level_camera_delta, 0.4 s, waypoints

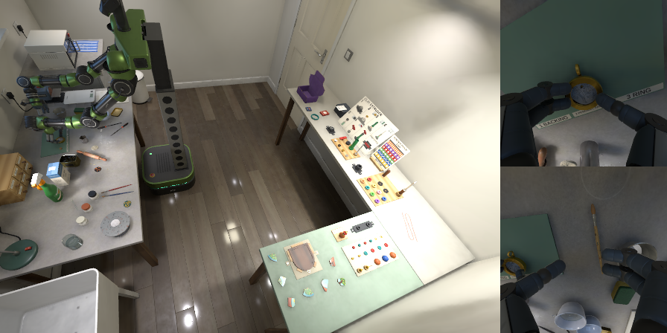R -1319 1250 1233, 1 100 0, -40 1 92, 47, tips 0 -33 130, 12 32 131, -12 32 131. L -1198 1322 1081, -1 100 0, 7 0 100, 32, tips 0 25 130, 12 -24 131, -12 -24 131. Base. Camera 1342, 11 80 59, 99 -14 0

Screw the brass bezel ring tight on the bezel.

R500500500500500500501t500500500i500501500m500501500 L503498500500424499501t500501500i500500500m500499500 B500500500
